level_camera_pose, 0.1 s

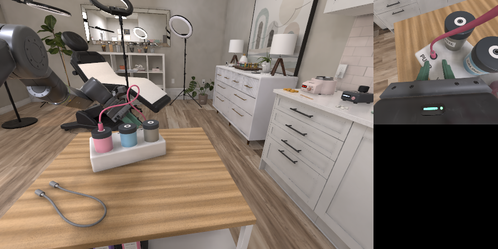R -215 313 702, 71 71 -1, -5 4 -100, 32. Base. Camera 1215, 1 40 92, 100 -3 0
R446578426571571499495504400032 B500500500

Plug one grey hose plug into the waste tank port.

R436577421560580500491507401032
